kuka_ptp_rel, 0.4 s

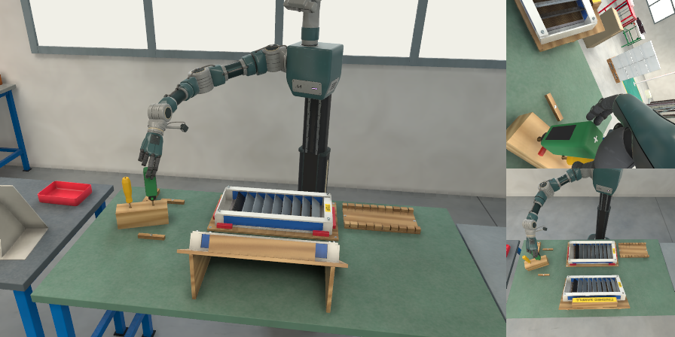R joints 72 45 -79 55 86 -41 -41, 738 -334 216, 22 -27 -94, 76 65 0, 63, tips 15 8 124, 23 86 125, 6 86 125, -10 40 66, -21 39 59. Torso joints 880. Base. Camera 1824 705 926, -79 -44 -43, -49 87 0

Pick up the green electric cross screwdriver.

PTP_REL {A1 -0.85, A2 -0.54, A3 -0.77, A4 -1.02, A5 0.90, A6 1.56, A7 -0.84}
GRIP(62.5)
